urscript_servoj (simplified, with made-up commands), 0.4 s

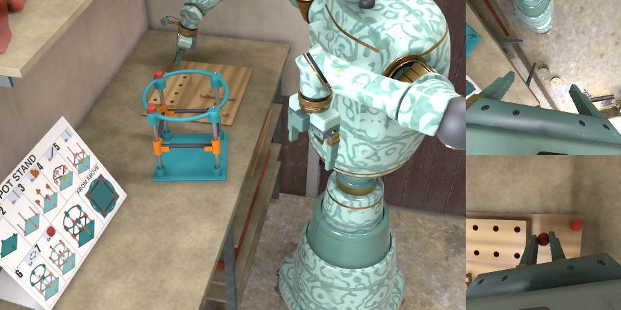R joints 70 89 -106 69 -81 38 -17, 346 -702 65, 33 -12 -94, -35 -94 -1, 23. L joints 147 60 -119 131 154 -107 111, 313 252 379, 0 0 -100, -23 97 0, 110. Torso joints 417. Base. Camera 807 1109 1228, -26 -71 -66, -93 37 -4
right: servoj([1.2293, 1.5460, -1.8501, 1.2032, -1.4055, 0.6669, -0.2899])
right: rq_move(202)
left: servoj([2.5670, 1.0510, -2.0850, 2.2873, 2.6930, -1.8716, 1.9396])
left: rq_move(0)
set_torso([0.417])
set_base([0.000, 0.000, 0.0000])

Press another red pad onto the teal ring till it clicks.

right: servoj([1.3048, 1.7199, -1.6768, 1.6844, -2.0284, 0.9552, 0.3277])
right: rq_move(254)
set_base([0.000, 0.000, -0.0005])
